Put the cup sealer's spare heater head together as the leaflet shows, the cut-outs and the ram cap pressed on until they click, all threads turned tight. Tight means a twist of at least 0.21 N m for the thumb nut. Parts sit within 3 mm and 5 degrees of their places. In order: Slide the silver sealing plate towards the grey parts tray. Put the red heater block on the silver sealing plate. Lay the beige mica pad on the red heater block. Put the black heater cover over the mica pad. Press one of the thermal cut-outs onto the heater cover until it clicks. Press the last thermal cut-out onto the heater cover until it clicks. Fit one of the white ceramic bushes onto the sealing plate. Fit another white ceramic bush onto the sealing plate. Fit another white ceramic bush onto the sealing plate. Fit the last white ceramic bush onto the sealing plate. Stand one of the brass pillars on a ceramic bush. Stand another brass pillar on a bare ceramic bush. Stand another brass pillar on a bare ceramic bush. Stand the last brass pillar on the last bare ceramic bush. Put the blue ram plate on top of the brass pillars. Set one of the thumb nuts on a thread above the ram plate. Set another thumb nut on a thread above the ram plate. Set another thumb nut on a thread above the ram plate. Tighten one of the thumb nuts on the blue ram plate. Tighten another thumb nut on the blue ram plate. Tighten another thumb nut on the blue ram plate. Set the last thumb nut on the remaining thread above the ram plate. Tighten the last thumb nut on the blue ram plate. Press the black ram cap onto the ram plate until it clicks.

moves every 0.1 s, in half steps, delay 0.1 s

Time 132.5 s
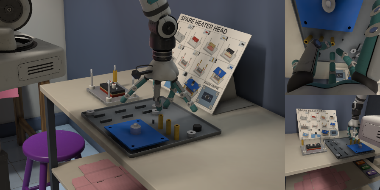C520 R515635594500600500530500595021t500481646i613464629m511515646r489515647l387463629e467484573

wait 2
R500514498
R500528498
R500532500
R500528500
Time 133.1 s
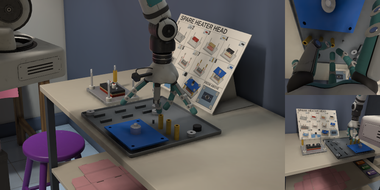C520 R515639594500600500530500595021t500481646i613464629m511515646r489515647l387463629e470487574

R498524498
R500522498
hold
R498504498
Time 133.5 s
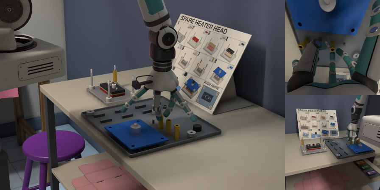C520 R515644594500600500530500595021t500481646i613464629m511515646r489515647l387463629e473491575

R498498498
hold
Rt500502500m500499500r501498500
Rt500505500m498497500r503496500
hold
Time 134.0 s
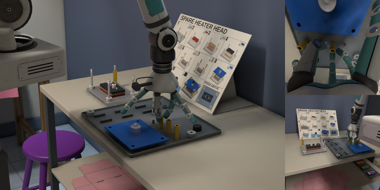C520 R515644594500600500530500595020t500482647i613464629m511515646r489515647l387463629e473491575

Rt500505500m497497500r504495499
Rm497497500r504495499
Rt500500499m497496500r501499499
Rt500506496i499500501m497496497r504495496l501500501
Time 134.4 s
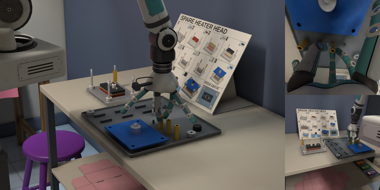C520 R515644594500600500530500595013t500486648i613464629m509512647r492511648l387463629e473490575

Rt500513492i497501503m495492494r507491493l504501503
Rt500516491i494502505m494491493r508489493l507502506
R500490498t500512494i494502505m495493495r505492495l506502505
R498480500i494502505r505491495l506502505
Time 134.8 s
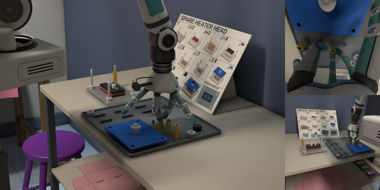C520 R515644594500600500530500595011t500487646i609465632m509511646r493511647l392465633e473490575

R492468508i494502505l506502505
R481460521i494502504l506502505
R467460544i494502504m494494495r505490494l506502504
R452462565i493502504
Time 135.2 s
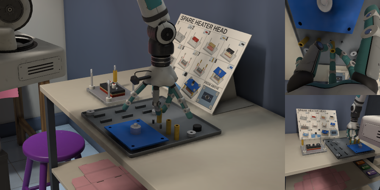C520 R512637597500600500530500595011t500487646i602467638m509511646r492511647l398467638e466485576

R443466580i493502504l502501501
R439466584i494502504m494493495l504502502
R437468582t500513492i495502503m493492494r506488493l505502503
R437470582t500514491i495502503m492491493r507487492l505502503
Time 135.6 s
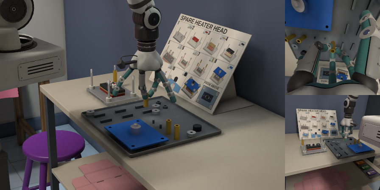C520 R500630614500600500530500595011t500487646i594469642m508511646r492511647l403469642e456480583

R439470584t500515491i495501502m492490493l505501502
R439472584r508487491
R439472584l503501501
R439474584
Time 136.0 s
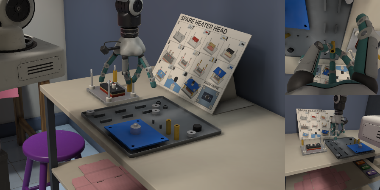C520 R486624633501600500530500595010t500488646i589471645m508511646r492511647l409470644e446478589

R439474584
R439474584
R439476584
R437478582
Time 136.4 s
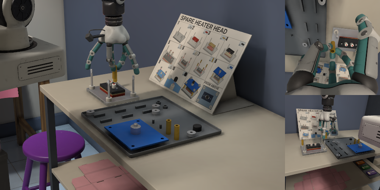C520 R472619651501600500530500595010t500488646i589471645m508511646r492511646l410471645e438479595

R437480584t500510494m494494495r505490494l502501501
R439480582l501500501
R444486575t500511494m493494495
R452490565t500510494
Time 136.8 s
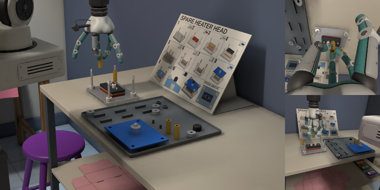C520 R459615669500600500530500595011t500487646i589471645m508511645r492511646l411471645e432481602

R465498548m494494496
R476506529
R489506513
R496500502
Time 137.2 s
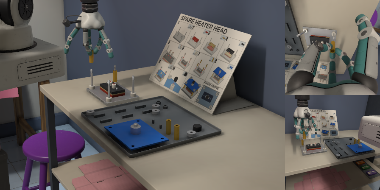C520 R451616678500600500530500595011t500487646i589471645m508511646r492511646l411471645e430484606

hold
hold
hold
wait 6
R502514498500500498500
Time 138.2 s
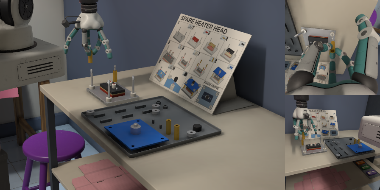C520 R451616679500600500530500595011t500487646i589471645m508511646r492511646l411471645e430484606

R502528498498500494500
R502530498
R500522498
R500518496
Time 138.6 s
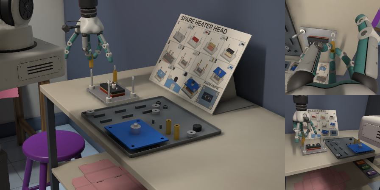C520 R452621679503600499530500595011t500487646i589471645m508511646r492511646l411471645e430487610

R500520496
R500534496
R500548498
R500556498
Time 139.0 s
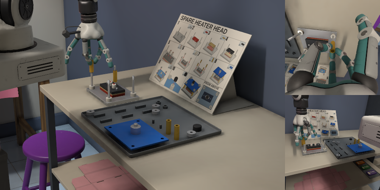C520 R452628679503600499530500595011t500487646i589471645m508511646r492511646l411471645e431492613

R500554498
R500540496
R500524496r505490494
hold
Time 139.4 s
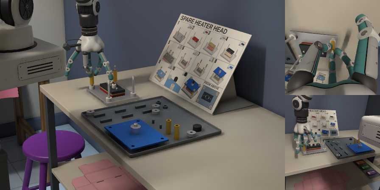C520 R452639679503600499530500595011t500487646i589471645m508511646r492511646l411471645e432497617

R500500498
hold
hold
Rt500508496m496496497r504492496
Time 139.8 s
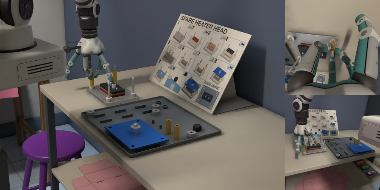C520 R452639679503600499530500595012t500486647i589471645m508511646r491511647l411471645e432497618

Rt500503499m498499499r501497499
Rt500499500m500501500r500501500
hold
Rm501501500r499501500
Rt500499500
Rt500497500i502500499m502503500r498503500l498500499
Rt500496500
